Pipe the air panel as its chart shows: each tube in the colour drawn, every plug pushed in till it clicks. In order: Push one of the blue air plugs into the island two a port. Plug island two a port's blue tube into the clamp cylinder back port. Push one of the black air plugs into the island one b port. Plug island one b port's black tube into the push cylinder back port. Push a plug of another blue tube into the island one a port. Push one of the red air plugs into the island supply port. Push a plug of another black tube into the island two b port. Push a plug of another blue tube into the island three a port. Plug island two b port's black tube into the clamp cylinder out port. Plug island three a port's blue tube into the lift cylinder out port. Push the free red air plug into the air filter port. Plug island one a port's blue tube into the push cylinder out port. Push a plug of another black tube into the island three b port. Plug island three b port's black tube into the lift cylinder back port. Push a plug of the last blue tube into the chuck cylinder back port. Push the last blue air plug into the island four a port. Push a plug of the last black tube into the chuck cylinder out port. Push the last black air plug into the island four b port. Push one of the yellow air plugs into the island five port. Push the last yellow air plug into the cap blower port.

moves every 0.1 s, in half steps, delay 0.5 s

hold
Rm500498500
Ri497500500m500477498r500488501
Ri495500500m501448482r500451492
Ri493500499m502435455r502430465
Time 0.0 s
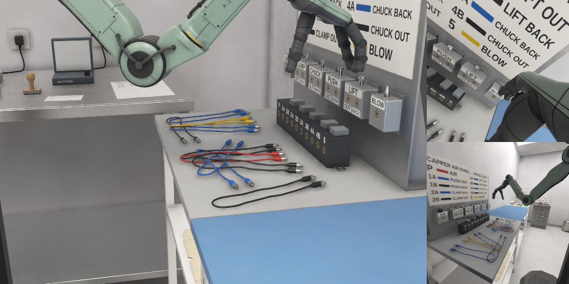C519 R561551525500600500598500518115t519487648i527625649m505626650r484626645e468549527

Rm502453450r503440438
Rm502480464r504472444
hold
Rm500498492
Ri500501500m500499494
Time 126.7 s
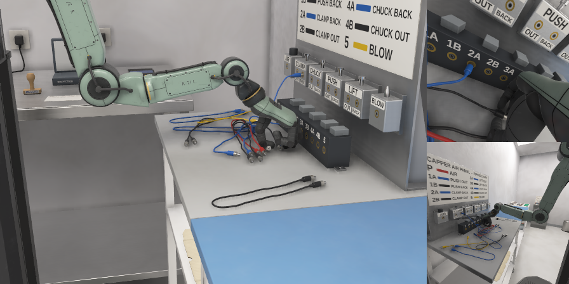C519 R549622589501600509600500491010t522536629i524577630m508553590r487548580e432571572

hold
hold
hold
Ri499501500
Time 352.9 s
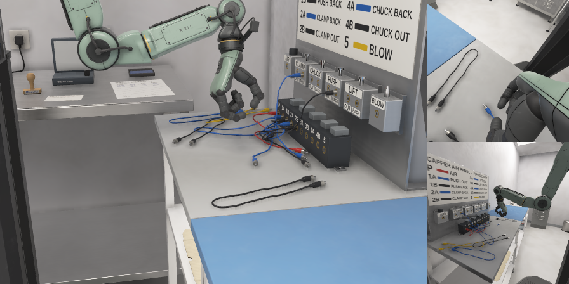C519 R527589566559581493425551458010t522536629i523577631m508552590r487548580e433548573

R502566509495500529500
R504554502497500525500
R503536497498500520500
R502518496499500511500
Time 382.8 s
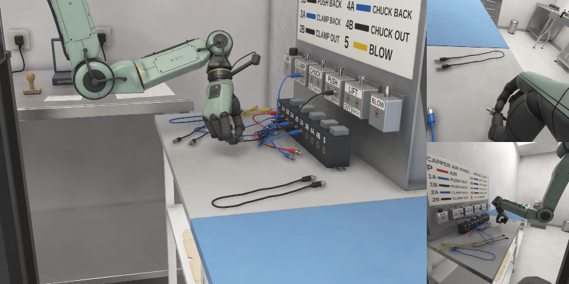C519 R517609574535594504462518409000t523543629i527568631m508553580r487550571e427567574

R508462571506480488500t503519489i504482488
R520460569508486488500t503520489m500501499
R524458568507488489500m500501498r499501499
R527456566504488492500t502516492i503485491m500501497r499501498
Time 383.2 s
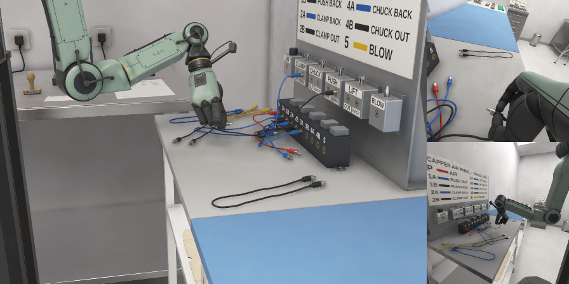C519 R510604592534594510489514402000t523543629i524567631m508553579r487551570e419568574

R526458564503488495500t502511494i502489494m500501497r500501497
R524462558503488495500
R520466551504488492500r500500499
R514478533504492492500
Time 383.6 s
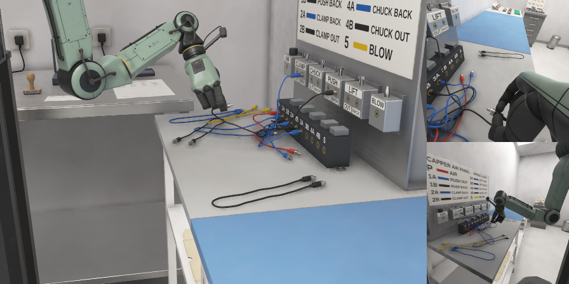C519 R512595608540590517504517402000t522543629i525568631m508554578r487551570e420568576

R504492512m500499501
hold
hold
hold
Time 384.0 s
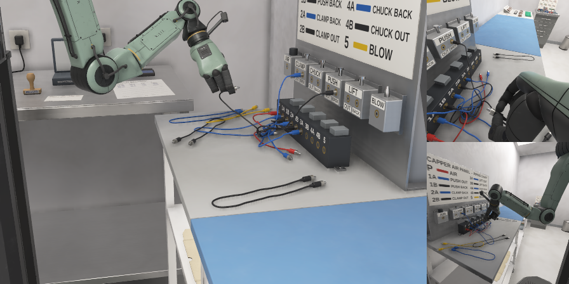C519 R517586622543588523514519403000t522543629i524568631m508555575r486552567e426566584

hold
hold
R521490519500500503500
R541480541497500505500
R555474556t502513493i503487492r500500501
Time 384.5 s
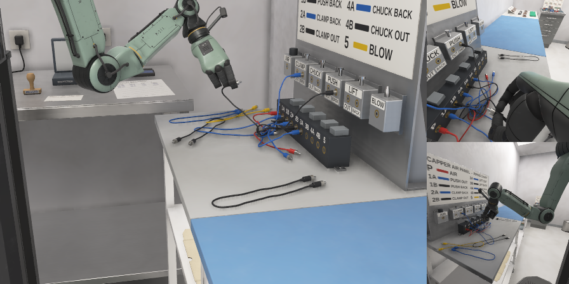C519 R518584625544586525516520403000t522543629i524568631m508554576r486552567e427566585

R562472561500500503500t502510495i502489494
R565474558498498507500t502512494i502488493
R564480551495498509500t502514493i501486491
R562490542490498513500t502516491i503484490
